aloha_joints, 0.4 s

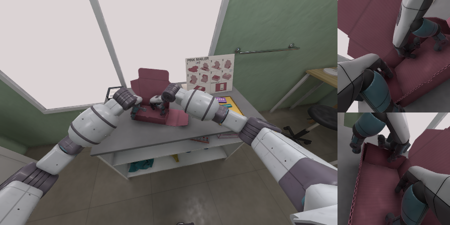R joints 74 30 -62 93 48 -59 12, 766 -4 14, 0 0 -100, 75 66 0, 40, tips 22 16 144, 22 97 145, 9 55 93. L joints 64 34 -48 108 21 -82 28, 745 141 60, 8 25 -97, -96 29 0, 59, tips 21 -4 153, 24 -112 155, 9 -54 92. Torso joints 460. Base. Head -8 49. Camera 198 -12 636, 66 -9 -75, -14 -99 0
[1.109, 0.601, -0.840, 1.876, 0.360, -1.426, 0.488, 0.49, 0.021, -0.004, 0.153, 0.024, -0.112, 0.155, 0.009, -0.054, 0.092, 1.296, 0.527, -1.080, 1.615, 0.846, -1.030, 0.212, 0.33, 0.022, 0.016, 0.144, 0.022, 0.097, 0.145, 0.009, 0.055, 0.093, 0.460, 0.000, 0.000, 0.000, -0.138, 0.851]

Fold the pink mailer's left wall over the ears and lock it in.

[1.099, 0.625, -0.778, 1.841, 0.493, -1.348, 0.484, 0.51, 0.021, -0.004, 0.153, 0.018, -0.115, 0.154, 0.008, -0.055, 0.093, 1.271, 0.523, -1.086, 1.585, 0.838, -0.985, 0.194, 0.32, 0.022, 0.019, 0.145, 0.021, 0.099, 0.146, 0.009, 0.055, 0.094, 0.459, 0.000, 0.000, 0.000, -0.139, 0.851]
